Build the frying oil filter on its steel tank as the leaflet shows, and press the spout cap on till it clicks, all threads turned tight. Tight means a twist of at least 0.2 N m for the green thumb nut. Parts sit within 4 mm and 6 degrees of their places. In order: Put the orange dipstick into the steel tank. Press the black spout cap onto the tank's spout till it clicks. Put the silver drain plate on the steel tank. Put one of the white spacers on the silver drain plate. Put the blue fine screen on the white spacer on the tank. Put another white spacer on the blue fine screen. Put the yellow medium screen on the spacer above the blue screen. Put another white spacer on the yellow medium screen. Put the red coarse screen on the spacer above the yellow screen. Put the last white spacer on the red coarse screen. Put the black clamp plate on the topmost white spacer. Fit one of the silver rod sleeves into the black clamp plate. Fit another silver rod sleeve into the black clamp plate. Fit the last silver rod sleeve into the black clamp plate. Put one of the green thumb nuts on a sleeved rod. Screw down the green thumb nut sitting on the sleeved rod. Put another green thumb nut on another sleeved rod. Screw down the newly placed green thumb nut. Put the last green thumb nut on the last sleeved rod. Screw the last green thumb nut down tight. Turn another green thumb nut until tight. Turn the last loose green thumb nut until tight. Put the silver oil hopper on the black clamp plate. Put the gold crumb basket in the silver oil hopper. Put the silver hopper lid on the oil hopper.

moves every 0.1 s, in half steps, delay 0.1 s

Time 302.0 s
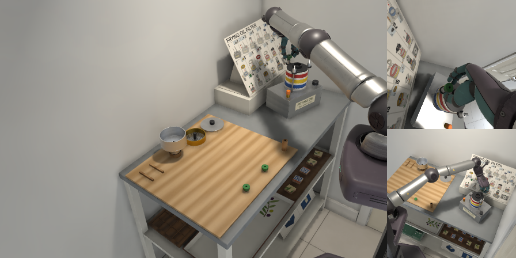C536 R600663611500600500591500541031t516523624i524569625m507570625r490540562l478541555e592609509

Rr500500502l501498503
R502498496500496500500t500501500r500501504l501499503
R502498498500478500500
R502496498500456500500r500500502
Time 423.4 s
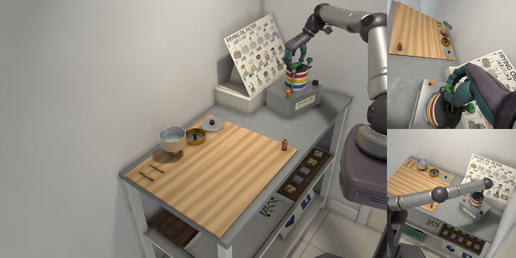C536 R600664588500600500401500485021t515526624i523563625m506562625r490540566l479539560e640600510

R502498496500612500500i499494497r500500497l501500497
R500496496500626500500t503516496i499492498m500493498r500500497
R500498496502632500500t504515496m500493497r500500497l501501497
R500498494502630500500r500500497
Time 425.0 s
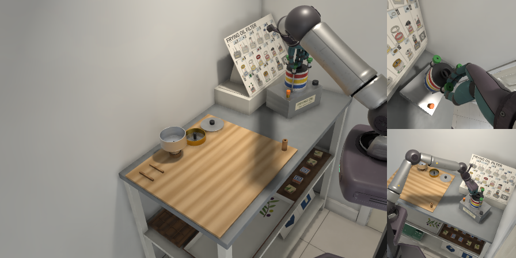C536 R601664588499600500582501557018t517529624i524564625m506562624r490542556l478542551e572582484

R500496498500626498500
R500498496500608498500t501509498i499494499m500496499r500501500
R500498496498570498500t501502500i500499500m500499500r500501500
R500496496498520500500t501498500i500502500m500501500r500499500
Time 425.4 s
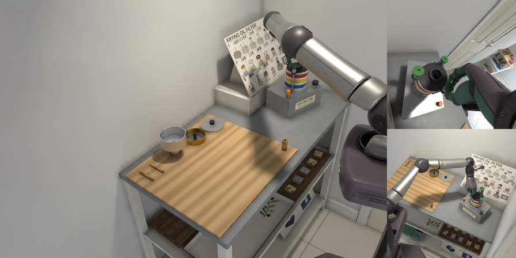C536 R600664588500600501600500490019t515529624i524563625m507562625r490542556l478542551e574601497

R500498496498462500500t501497500i500504500m500504500r500499500
R500496496500418500500t501496500i500505500m500505500
R500498496500390500500
R502498496500376500500l500500501
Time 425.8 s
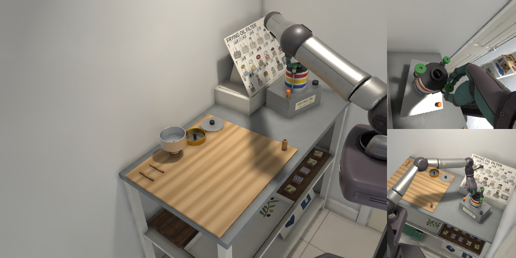C536 R600664588500600500599500513027t516525625i524568625m507567625r490541556l478542551e573599496

R502498496500370500500m500502500r500499504l500499501
R502498496502368500500t499500500l501498505
R500500496502372500500r500499507l500499503
R500500496502376500500i500501500m500501500l501499505
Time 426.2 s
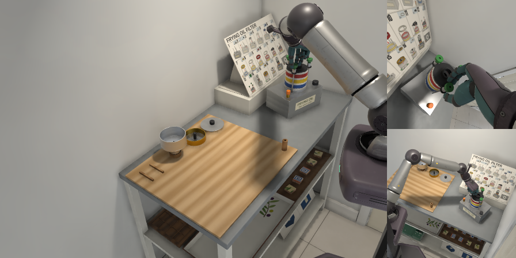C536 R601664588499600498563502577030t516524625i524569625m507569625r490540560l478540554e574580484

R498498498504386500500r500500504l501499504
R498494498504394502500r500500502
R498492500504400502500r500500502l500500502
R498490500502402502500
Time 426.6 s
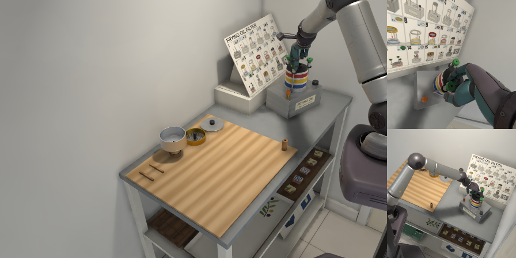C536 R600665587501600498495502600031t515524625i524570625m507570625r490540565l479539559e608564487

R500488502502400502500
R500488500502394504500
R502490500502384504500
R504490500502376506500
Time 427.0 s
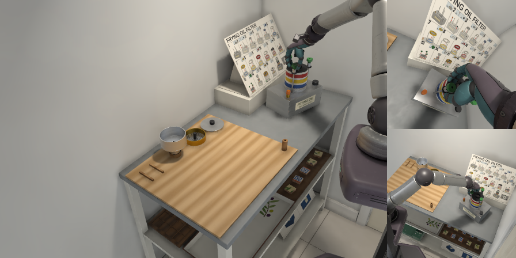C536 R600664587502600498438502578031t515524625i524570625m507570625r490540566l479539559e637570493

R504492502502370506500
R504494500500370504500t500506500i500495500m500495500
R504496500500374504500
R504498498500390502500t500501500i500495500m500495500
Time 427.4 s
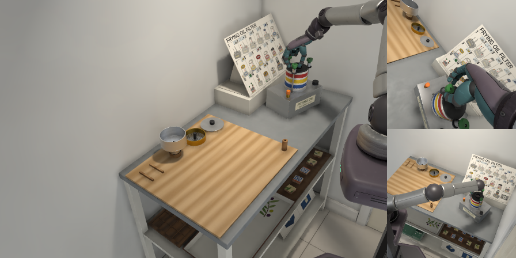C536 R600664587501600500401501513025t517526625i524566626m507566625r490540566l479539559e646589504

R504498498500428502500i500494500m500495500
Rt499505499i500499500m500499500
Rt500512498i499497499m500498499r500500498l500500499
R504498496498500500500t501518495i499495497m499496497r500500497l501500497
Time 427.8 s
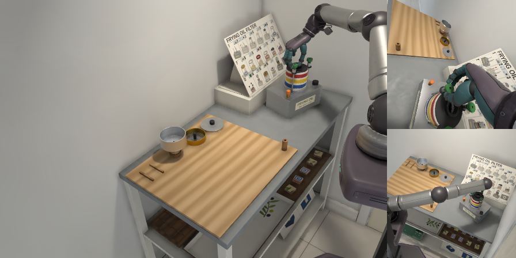C536 R600664588500600500402500482021t516527625i524563626m507564625r490540566l479539559e641599510

Rt501518495i499494498m499493497r500500497
Ri499493498m500491497r500500497l501501497
Rt501514496m500492497r500500497
Rt501512497i499495499m500493498r500500497l500500498
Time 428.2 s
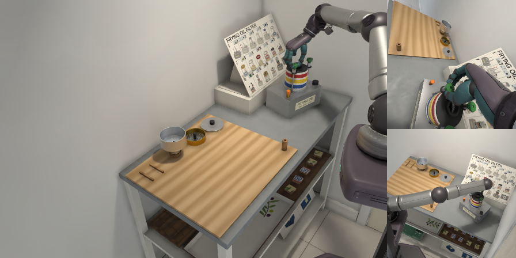C536 R600664588500600500401500483018t515529624i523562625m506564625r490540562l479540555e641600510

R500498496502528500500r500500497l500500498
R498498498502566500500l500500498
R500496496502600500500t501514496r500501497l500501498
R500498496500618502500t500513497l500501498
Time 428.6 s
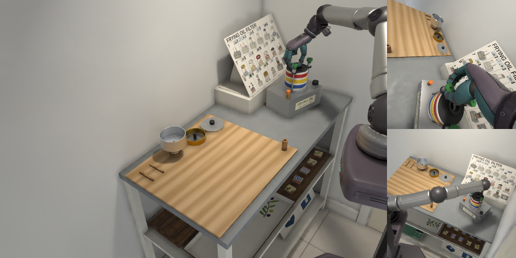C536 R600664588501600500400501505018t516529625i523562625m506563625r490540559l479540553e644594507

R500498496500626502500t501515496
R500500498500630500500t502517495i499495498m500493497r500501499l500501499
R502500496502626500500t502518494i499494498m500492496
R502500496502616500500m500491496r499501499
